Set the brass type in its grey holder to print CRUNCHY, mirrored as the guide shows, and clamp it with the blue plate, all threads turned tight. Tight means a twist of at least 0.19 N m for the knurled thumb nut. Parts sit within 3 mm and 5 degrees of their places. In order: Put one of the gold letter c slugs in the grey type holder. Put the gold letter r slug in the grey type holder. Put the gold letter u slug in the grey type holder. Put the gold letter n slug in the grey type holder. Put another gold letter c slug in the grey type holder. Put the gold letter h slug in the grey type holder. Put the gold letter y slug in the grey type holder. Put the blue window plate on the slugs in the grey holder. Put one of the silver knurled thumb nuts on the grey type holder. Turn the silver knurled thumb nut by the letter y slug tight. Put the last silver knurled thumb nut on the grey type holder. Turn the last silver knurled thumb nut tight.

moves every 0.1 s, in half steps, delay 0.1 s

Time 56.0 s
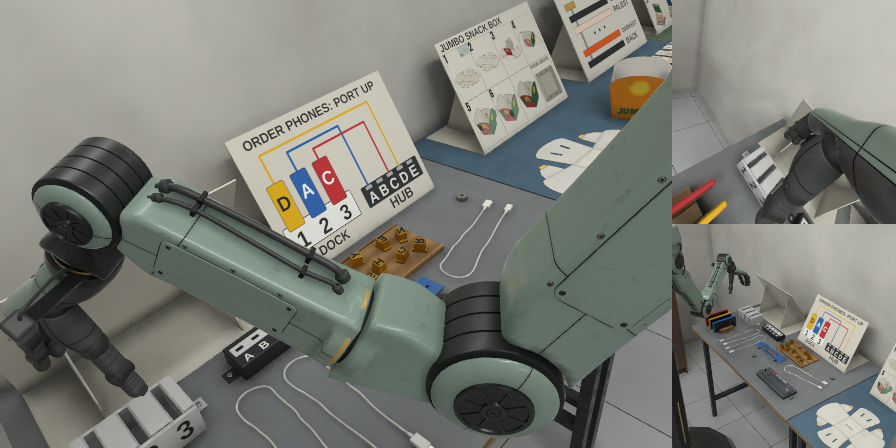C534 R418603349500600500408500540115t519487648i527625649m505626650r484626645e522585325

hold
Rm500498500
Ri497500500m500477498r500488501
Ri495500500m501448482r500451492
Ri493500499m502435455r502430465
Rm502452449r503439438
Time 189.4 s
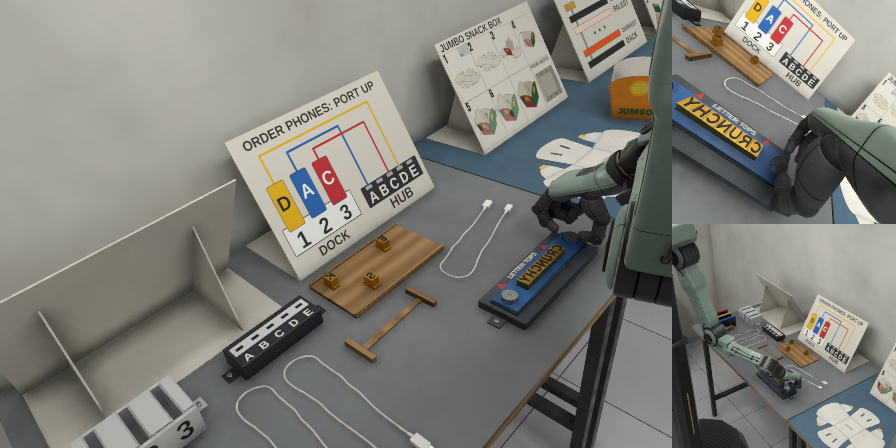C534 R588657453498600503431497573020t518528630i523581630m508552589r486549580e572593358

R509504463
R535504479
R537502509t499500500
R539498526t499499500
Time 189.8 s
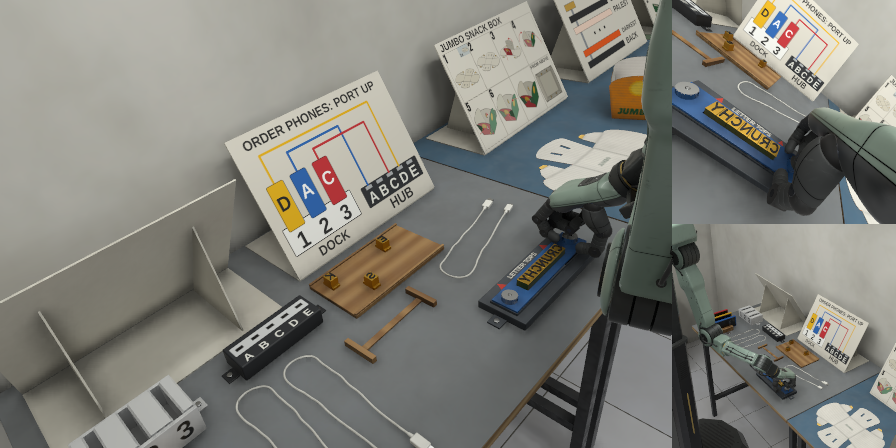C534 R587658447498600503431497573016t523532629i523582631m508552589r486549580e570595353

R545500525
R522500527i500495499
R480498538i501494498
R458496524i500498499
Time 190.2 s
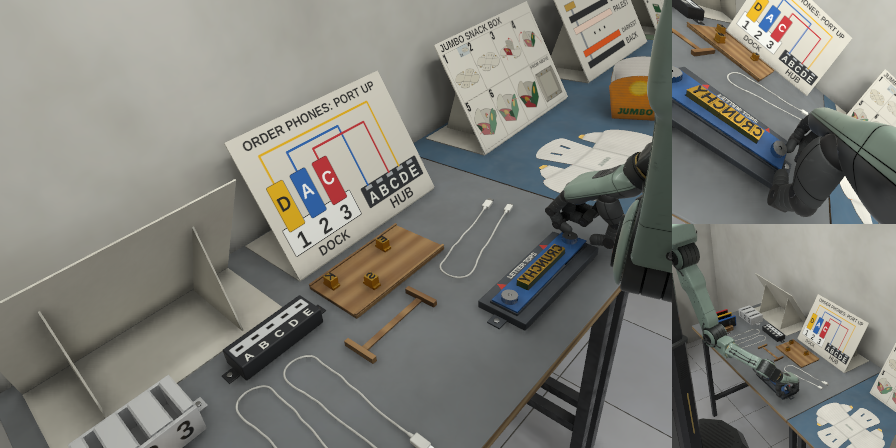C534 R594658452498600503431497573018t522531629i523584631m508552589r486549580e576591360

R463498491
R466500473i500501501
R456502471t504502499
R472504470t505503498
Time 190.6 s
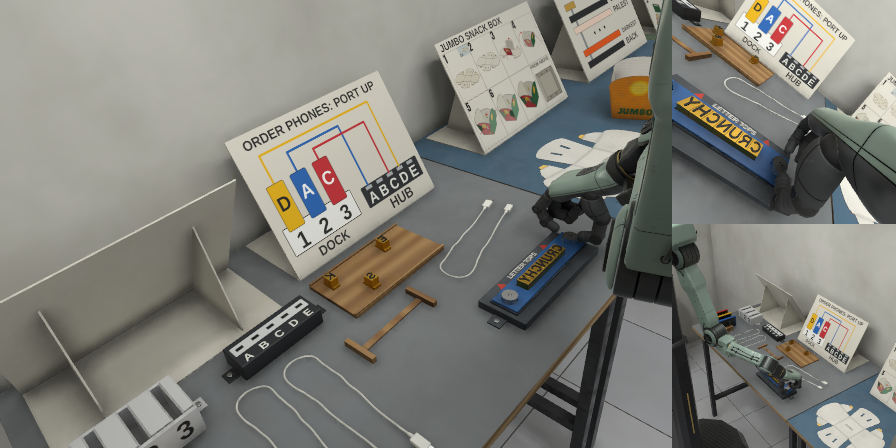C534 R588657453498600503431497573019t518528630i523581630m508552589r486549580e572593358

R509504463t504505498
R537502479t501502499
R539500510t499500500
R525498522
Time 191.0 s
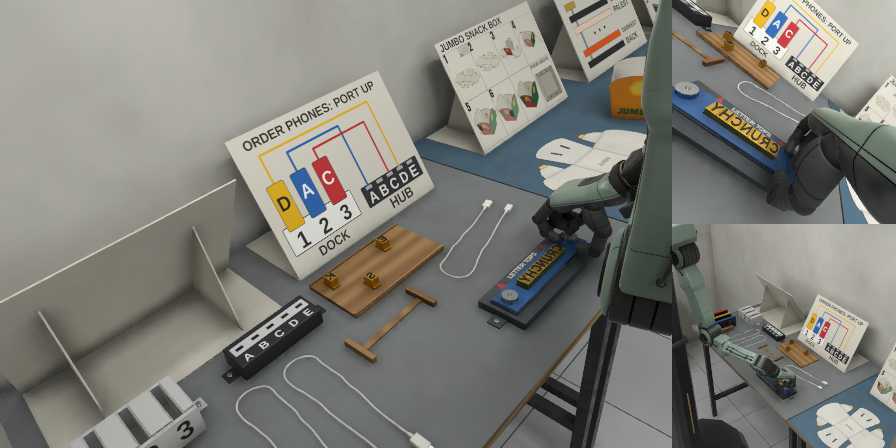C534 R587658447498600503431497573016t524532628i523581631m508552589r486549580e570595353

hold
R506500503i500496498
R504500499
Ri500495498
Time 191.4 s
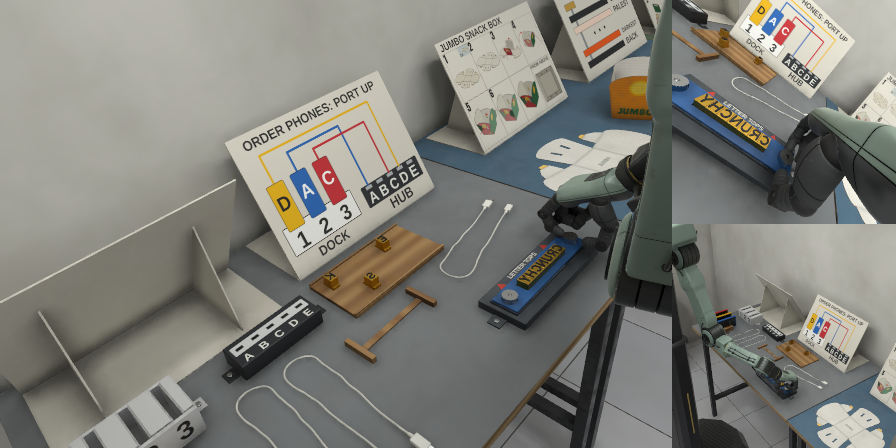C534 R590658450498600502431497573018t522531628i523584631m508552589r486549580e573593356

R516500504500500500500
R533500511i500494498
R521500523i501493498
R481498536
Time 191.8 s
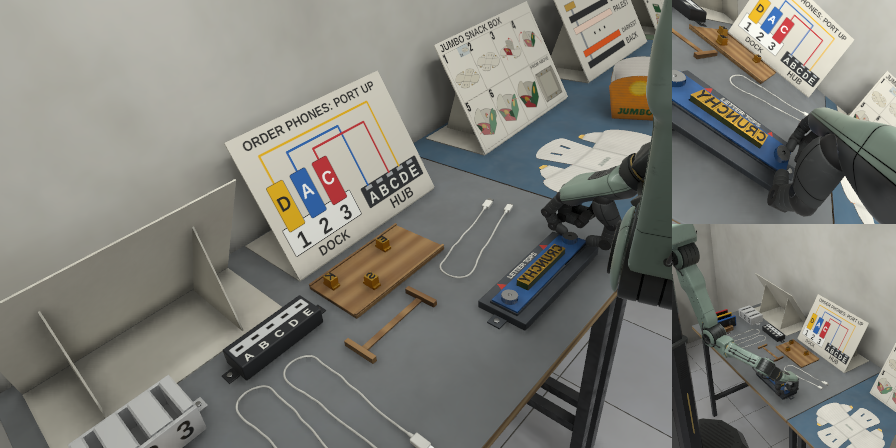C534 R593658452498600502431497573018t522531628i522584631m508552589r486549580e575592359

R458496524i500499500
R463498491i499502501
R466500473i499503501
R456502469
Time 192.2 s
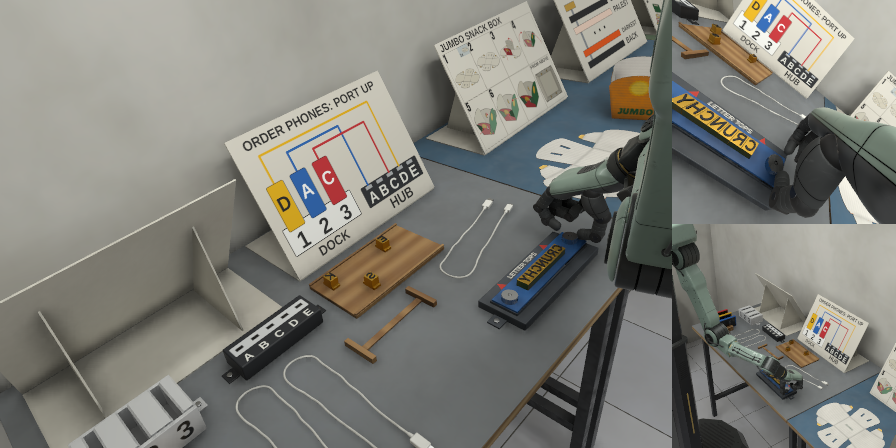C534 R589657456498600502431497573017t520530629i523579629m508552589r486549580e574592360

R470504467t506503498
R509504465t505504498
R537504479t501501499
R539502508t499500500
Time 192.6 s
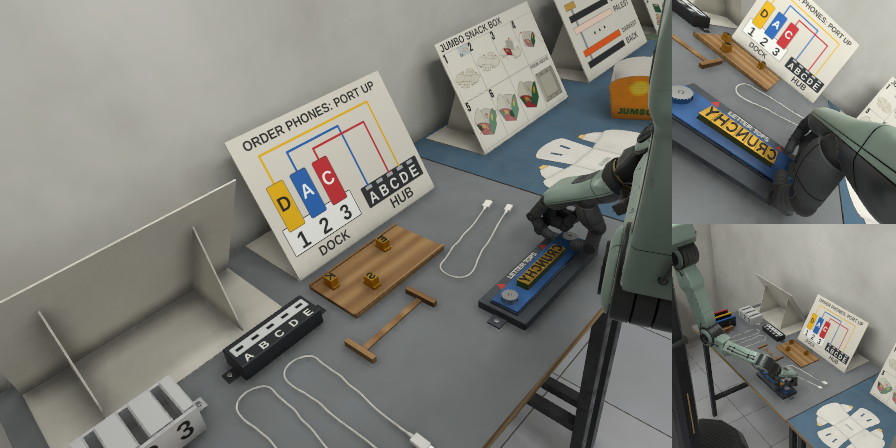C534 R585658448498600503431497573016t523531628i523581630m508552589r486549580e570595353

R537500525
R545500527
R524500530i501495499
R482498538i501494499
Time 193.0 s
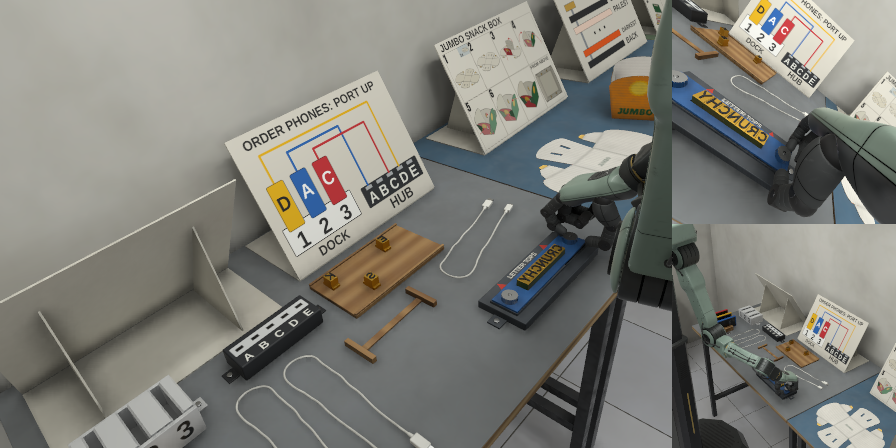C534 R593658451498600502431497572018t522531628i522585631m508552589r486549580e575592359

R458496522i500499500
R461498490
R466500473
R456502471
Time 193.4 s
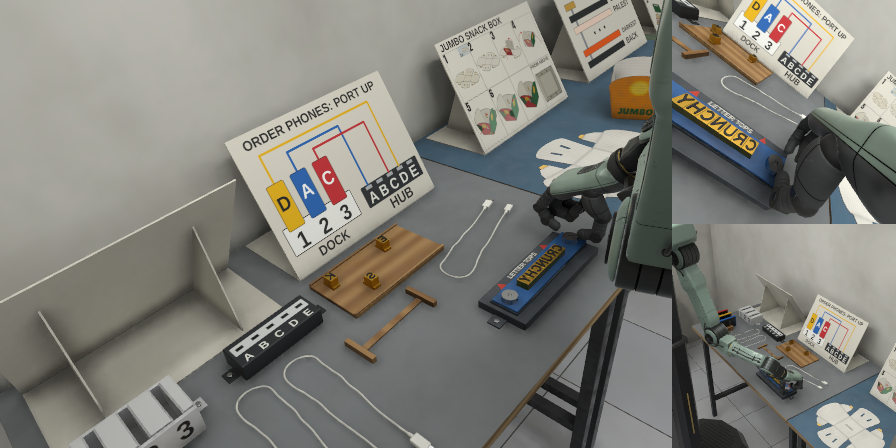C534 R589657455498600502431497573018t518530629i523581630m508552589r486549580e574592360

R472504470t506502499
R507504463t505504498
R535504479t501502499
R537502509t499500500
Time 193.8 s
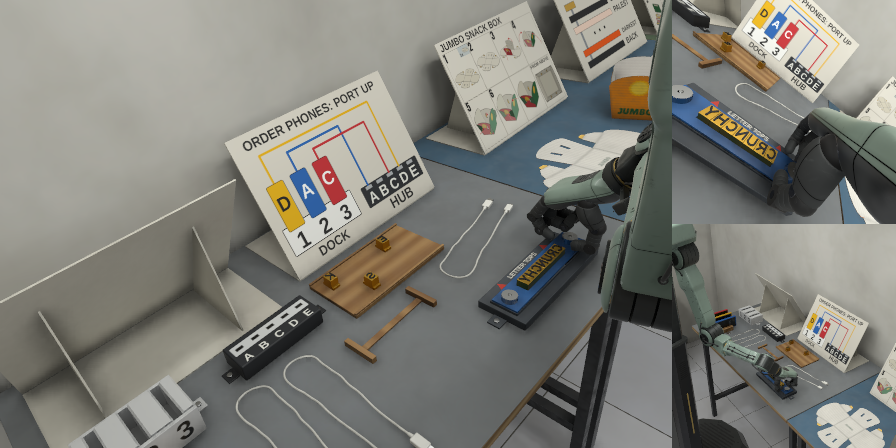C534 R585658448498600503431497573017t523531629i523581631m508552589r486549580e570595353

R537498525
R545498527
R524500530
R482498538i501495498
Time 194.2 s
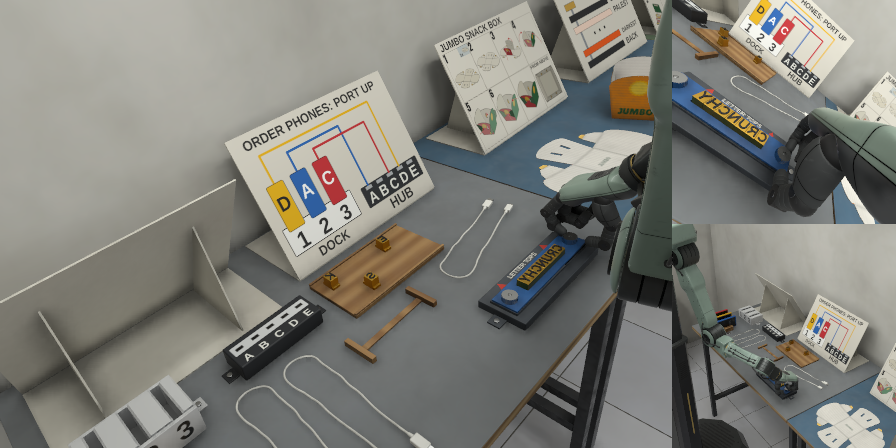C534 R593658451498600502431497572019t522531629i522585632m508552589r486549580e575592359

R458496522i500499499
R463498491
R466500473
R456502471t504502499
